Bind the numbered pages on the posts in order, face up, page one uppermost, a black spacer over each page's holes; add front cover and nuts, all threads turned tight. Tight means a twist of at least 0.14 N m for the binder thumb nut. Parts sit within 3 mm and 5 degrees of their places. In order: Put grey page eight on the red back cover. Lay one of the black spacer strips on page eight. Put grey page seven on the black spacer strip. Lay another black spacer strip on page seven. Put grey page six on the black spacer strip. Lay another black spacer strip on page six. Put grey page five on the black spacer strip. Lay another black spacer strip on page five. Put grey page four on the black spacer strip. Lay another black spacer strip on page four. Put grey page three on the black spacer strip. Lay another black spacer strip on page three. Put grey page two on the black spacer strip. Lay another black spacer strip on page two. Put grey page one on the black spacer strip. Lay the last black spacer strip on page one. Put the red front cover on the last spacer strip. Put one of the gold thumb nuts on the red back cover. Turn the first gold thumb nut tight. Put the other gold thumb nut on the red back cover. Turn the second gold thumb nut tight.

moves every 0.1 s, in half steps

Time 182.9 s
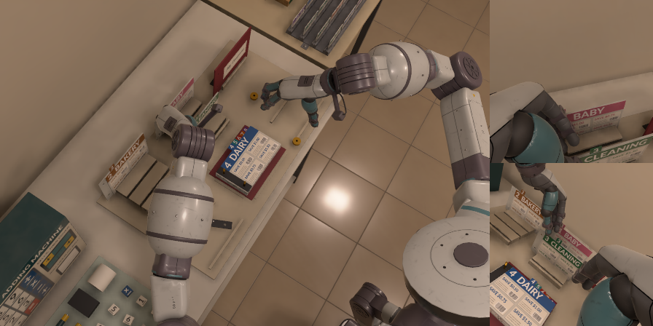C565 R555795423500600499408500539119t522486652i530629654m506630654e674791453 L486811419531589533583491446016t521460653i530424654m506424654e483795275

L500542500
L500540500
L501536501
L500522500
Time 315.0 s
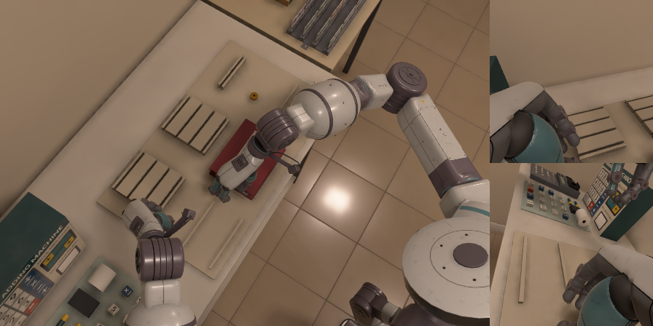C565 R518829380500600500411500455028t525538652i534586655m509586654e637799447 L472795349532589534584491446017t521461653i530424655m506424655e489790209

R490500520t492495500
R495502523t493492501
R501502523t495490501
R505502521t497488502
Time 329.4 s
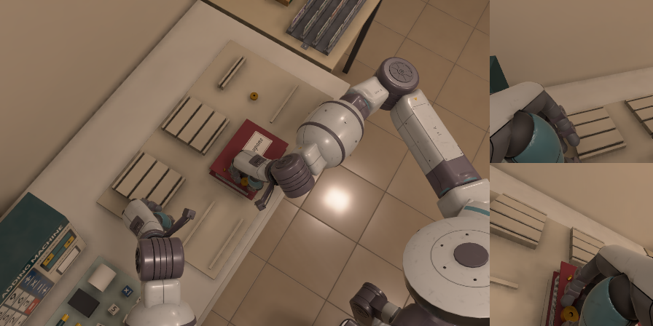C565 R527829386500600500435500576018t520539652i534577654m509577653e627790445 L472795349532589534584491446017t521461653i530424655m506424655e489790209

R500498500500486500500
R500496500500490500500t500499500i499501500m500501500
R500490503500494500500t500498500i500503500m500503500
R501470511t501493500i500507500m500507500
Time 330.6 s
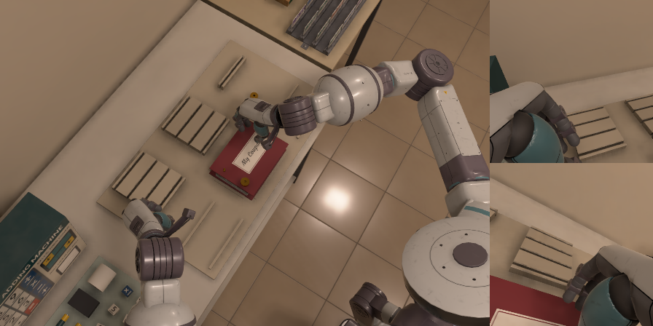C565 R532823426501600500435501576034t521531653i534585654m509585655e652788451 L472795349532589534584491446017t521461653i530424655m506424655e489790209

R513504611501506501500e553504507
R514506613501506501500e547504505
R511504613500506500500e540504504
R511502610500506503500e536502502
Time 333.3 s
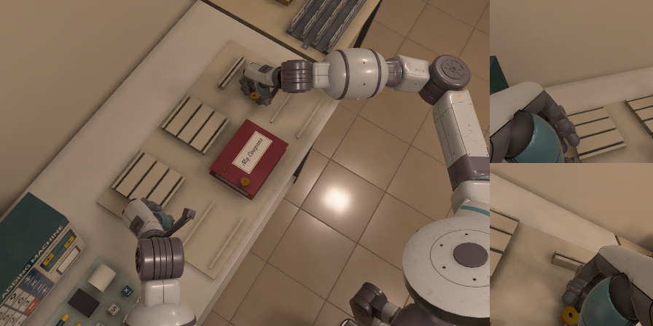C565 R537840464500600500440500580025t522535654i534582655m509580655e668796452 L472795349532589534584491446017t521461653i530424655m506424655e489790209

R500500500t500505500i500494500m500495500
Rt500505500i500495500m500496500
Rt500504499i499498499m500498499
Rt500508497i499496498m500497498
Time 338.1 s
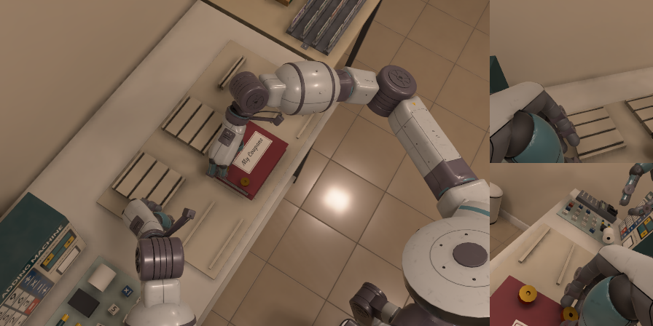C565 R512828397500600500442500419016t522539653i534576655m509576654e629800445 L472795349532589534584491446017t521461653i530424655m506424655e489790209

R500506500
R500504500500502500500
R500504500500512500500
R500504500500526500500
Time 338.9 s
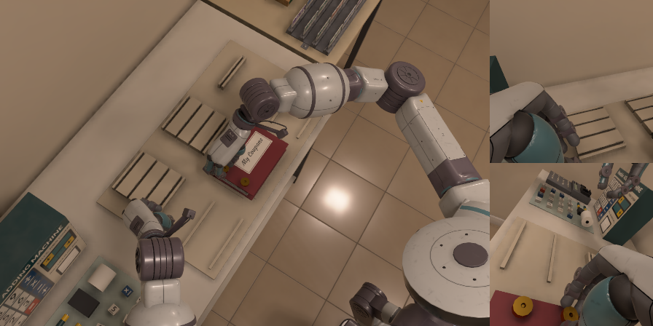C565 R512828396500600500422500437016t521539653i534576655m509576654e635798447 L472795349532589534584491446017t521461653i530424655m506424655e489790209

R500504500500532500500
R500502500500530500500
R500502500500520500500
hold
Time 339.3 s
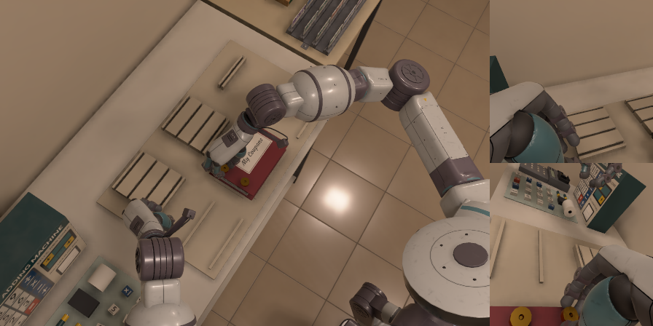C565 R512828396500600500411500455016t521539653i534575654m509576654e638797448 L472795349532589534584491446017t521461653i530424655m506424655e489790209

hold
Rt502508498i499495499m500496499
Rt501503500i500498500m500499500
Rt500499500i500501500m500501500
R500504500
Rt500499500i500501500m500501500
Ri500501500m500501500
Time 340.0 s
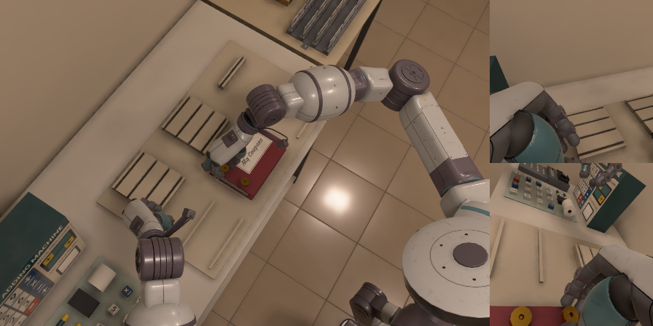C565 R512829396500600500411500455020t521537653i534577655m509578654e638797448 L472795349532589534584491446017t521461653i530424655m506424655e489790209

Rt500497500i500503500m500503500
Rt500494500i499509500m500507500
Rt500493500m500507500
hold
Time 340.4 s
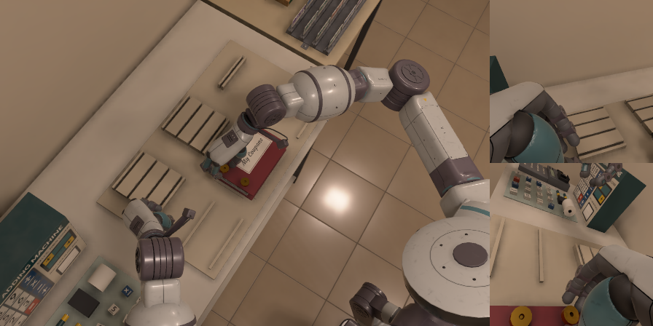C565 R512829396500600500411500455032t521532653i534585655m509584654e638797448 L472795349532589534584491446017t521461653i530424655m506424655e489790209

hold
hold
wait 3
R494500503
R487502505
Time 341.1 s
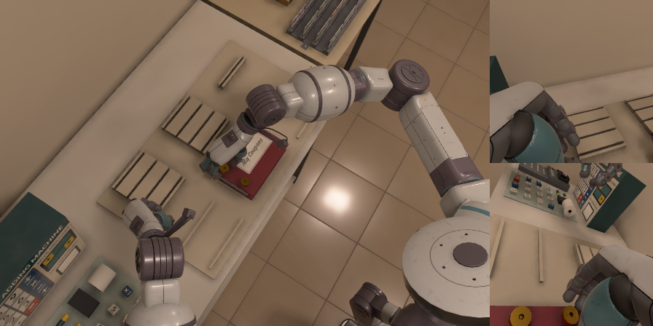C565 R512829397500600500411500455036t521530653i533586655m509586654e638797448 L472795349532589534584491446017t521461653i530424655m506424655e489790209

R487504496
R491504486e491494498
R495502479
R496500478t501501500
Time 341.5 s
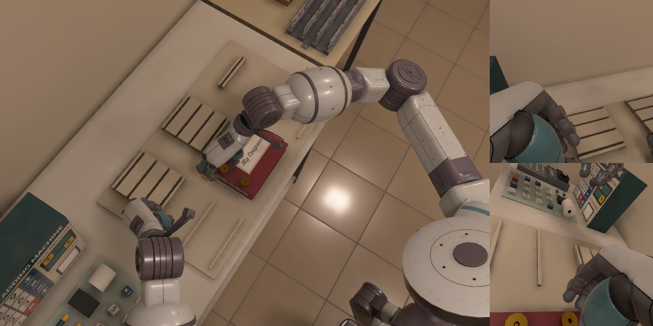C565 R510829395500600500411500455038t520528653i533586655m509586654e635796447 L472795349532589534583491446017t521461653i530424655m506424655e489790209

R495500479t502503500
R492500479t503505499
R488500481t504508499
R485500484t503510499
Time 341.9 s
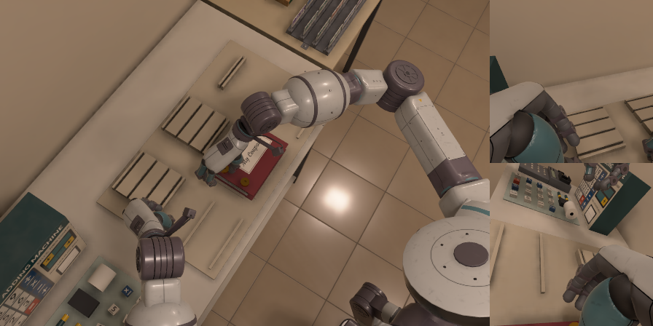C565 R509829391501600500411501455043t522523654i533586655m509586654e633796446 L472795349532589534583491446017t521461653i530424655m506424655e489790209

R481500491t501511499
R479500497t498511498
R477500501t496510498
R481500507t495505499
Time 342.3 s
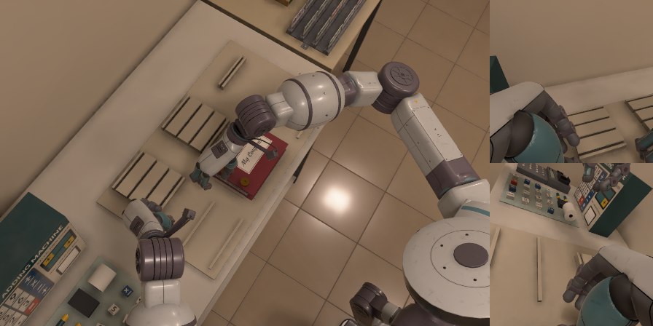C565 R505829389501600500411501455033t527533653i533586655m509586654e629796445 L472795349532589534584491446017t521461653i530424655m506424655e489790209

R482500514t493503499
R487500518t492500500
R490502520t492496500
R494502522t493493501
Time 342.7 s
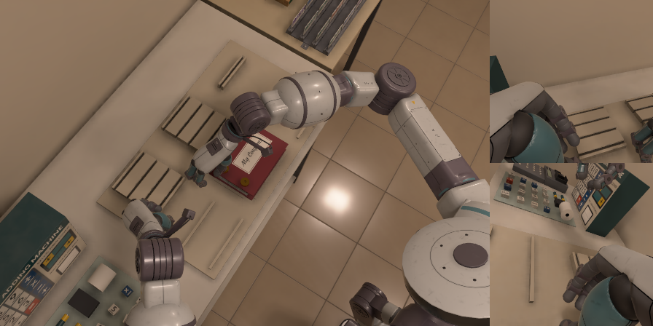C565 R502829391501600500411500455026t522540651i533586655m509586654e627797444 L472795349532589534584491446017t521461653i530424655m506424655e489790209

R501502523t495490502
R507502522t496488502
R512502519t498486502e516498506
R516502515t501486502e522492509
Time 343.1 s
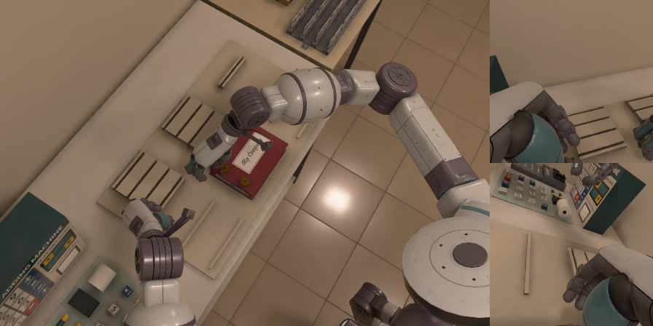C565 R502829395500600500411500455029t516537652i533586655m509586654e629797445 L472795349532589534584491446017t521461653i530424655m506424655e489790209

R519500509t503487502e520498507
R520500505t505491502
R518500500t506496501
R517500496t506499501
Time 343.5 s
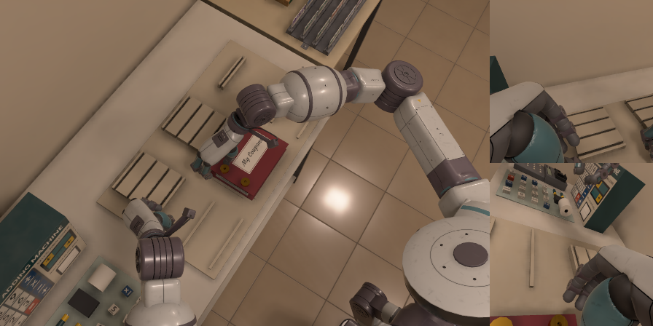C565 R507829397500600500411500455043t519523654i533586655m509586654e633796446 L472795349532589534583491446017t521461653i530424655m506424655e489790209

R515502492t505502500
R514502488t504504500
R509502484t503505499
R503502481t502506499
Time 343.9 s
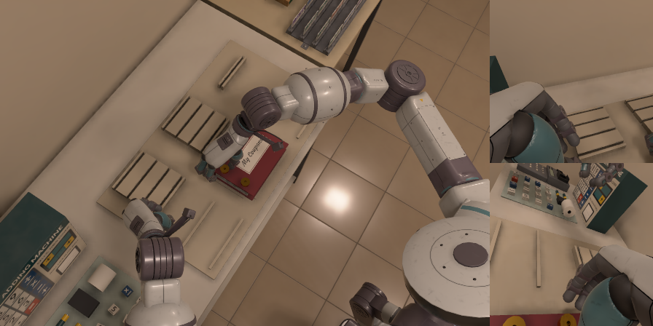C565 R509829394500600500411500455042t522524654i533586655m509586654e635797447 L472795349532589534583491446017t521461653i530424655m506424655e489790209

R499502480t502506499
R493500481t501507499
R488500484t501508499
R485500487t500509499
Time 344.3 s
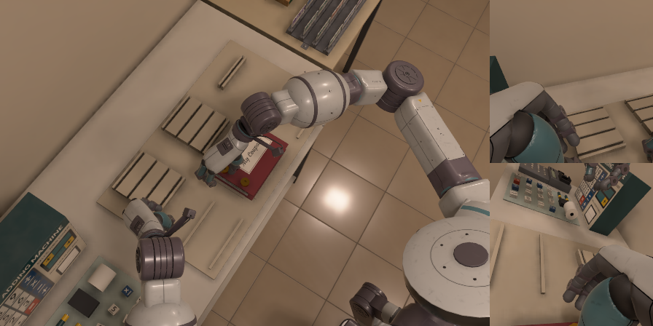C565 R509829390501600500411500455041t524524654i533586655m509586654e633797446 L472795349532589534584491446017t521461653i530424655m506424655e489790209

R481500491t499510499
R479500497t497510499
R479500502t495509499
R479500508t494505499
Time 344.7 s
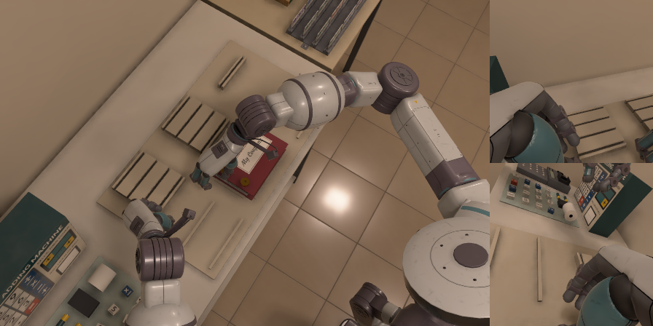C565 R505829389501600500411500455033t527533653i533586655m509586654e629797445 L472795349532589534584491446017t521461653i530424655m506424655e489790209

R482500514t492503499e491494498
R484500518t492499499
R490500520501500501500t492495500
R495502523t493492501
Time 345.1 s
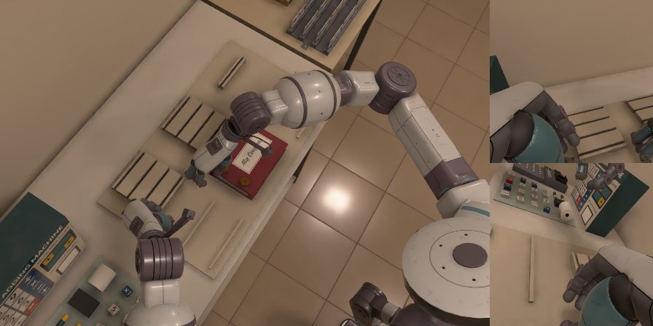C565 R502829391500600500411500455026t522539651i533586655m509586654e627796445 L472795349532589534584491446017t521461653i530424655m506424655e489790209

R500502524t495490501
R505504521t497488502
R511504518t499487502
R515504516t501486502
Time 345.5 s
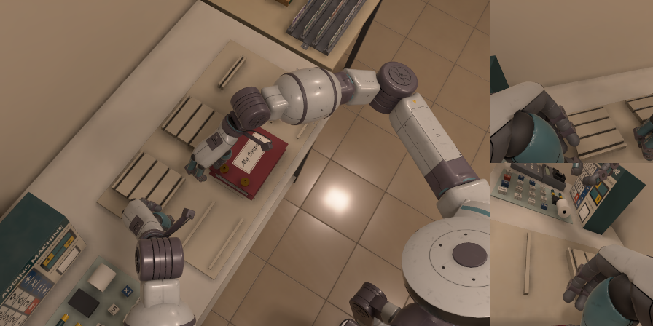C565 R503829395500600500411500455031t516535652i533586655m509586654e629796445 L472795349532589534584491446017t521461653i530424655m506424655e489790209

R519502512t504487502
R520500505t506491502
R518500498t506496501
R517500496t505500501
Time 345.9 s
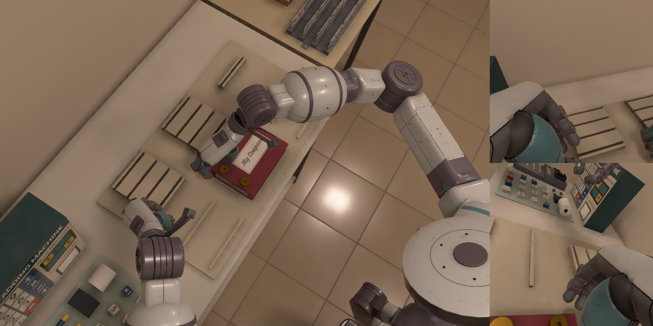C565 R506829397500600500411500455043t519523654i533586655m509586654e633797446 L472795349532589534583491446017t521461653i530424655m506424655e489790209

R515502492t504503500
R512502489t503504500
R509502484t502505500
R503502481t502505500e500494500
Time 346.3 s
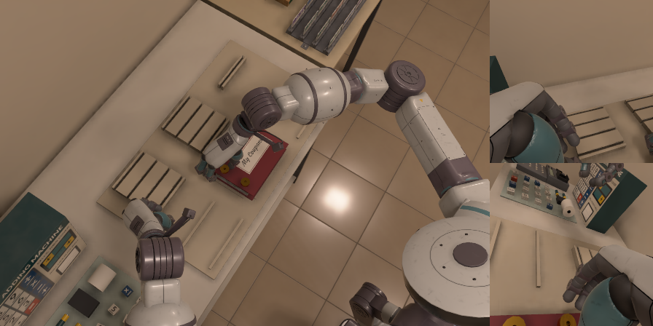C565 R509829395500600500411500455042t522524654i533586655m509586654e635797447 L472795349532589534584491446017t521461653i530424655m506424655e489790209

R498502482t502506499
R493502481t502508499
R489502482t501509499
R484500485t501510499
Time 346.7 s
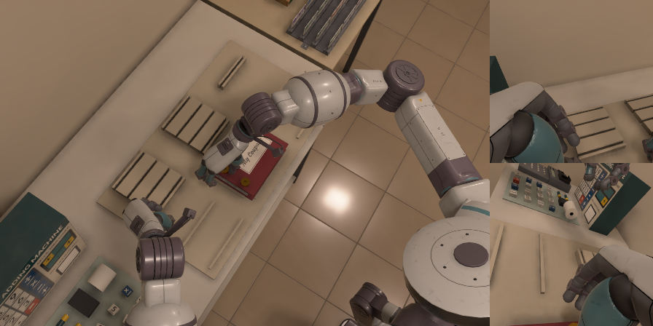C565 R509829391500600500411501455042t523524654i533586655m509586654e633796447 L472795349532589534583491446017t521461653i530424655m506424655e489790209

R481500491t500511498
R479502497t497511498
R479500502t495509498
R479500508t494505499
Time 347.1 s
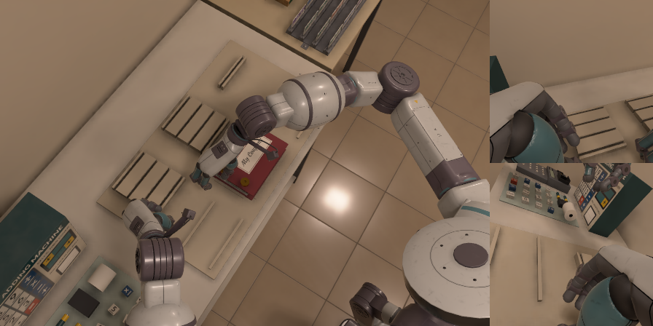C565 R505829389500600500411501455032t527534653i533586655m509586654e629796445 L472795349532589534584491446017t521461653i530424655m506424655e489790209

R482500514t493502499
R484500518t492499500
R490500520t492495501
R494502522t493492501
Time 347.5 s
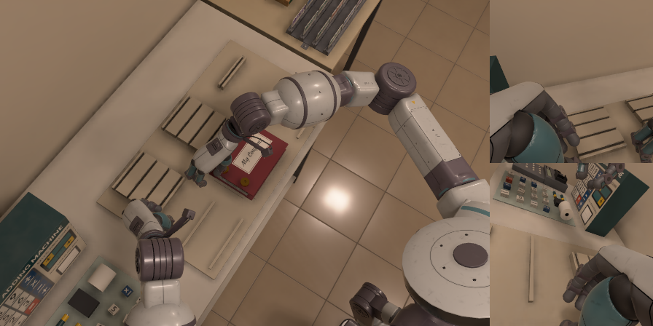C565 R502829391500600500411500455026t522540651i533586655m509586654e627796445 L472795349532589534584491446017t521461653i530424655m506424655e489790209

R501502523t495490501
R505502524t497488502
R511502521t499486502
R515502516t501485503e516496506
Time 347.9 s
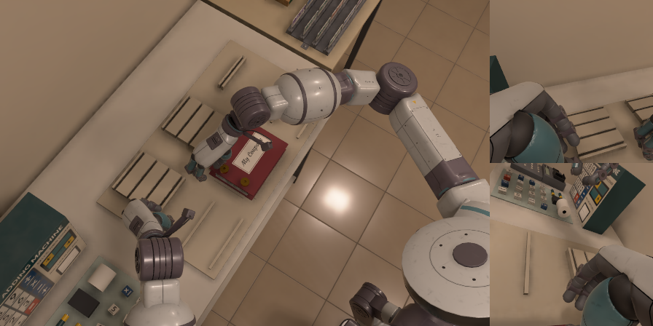C565 R503829395500600500411500455031t516535652i533586655m509586654e629797445 L472795349532589534584491446017t521461653i530424655m506424655e489790209

R519502509t503487502
R520500505t505491501
R518500500t505496501
R517500496t505500501
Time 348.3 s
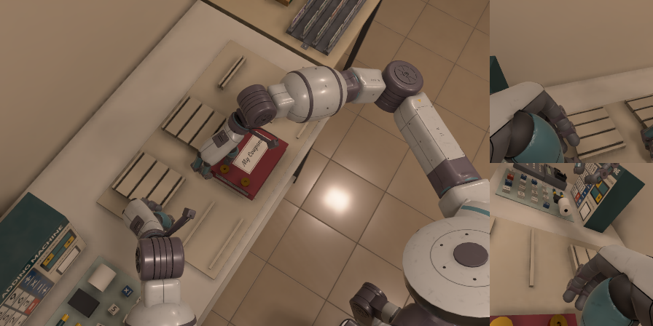C565 R507829397500600500411500455043t519522654i533586655m509586654e633797447 L472795349532589534583491446017t521461653i530424655m506424655e489790209

R514500491t504503500
R512502489t503504500
R507502493t502505499
Rt502505499
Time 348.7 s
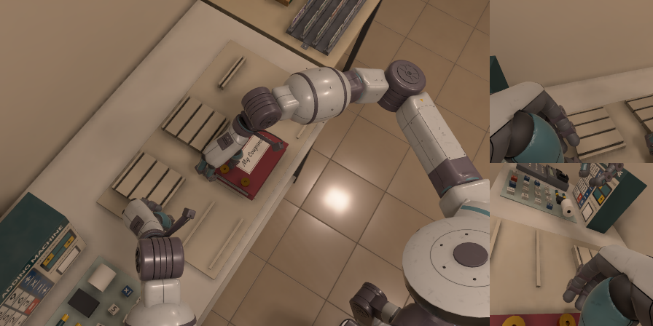C565 R509829395500600500411500455041t522524654i533586655m509586654e635797447 L472795349532589534583491446017t521461653i530424655m506424655e489790209

Rt502506499
Rt502506499
R498500496t501507499
R498500490t501508499
R498500485
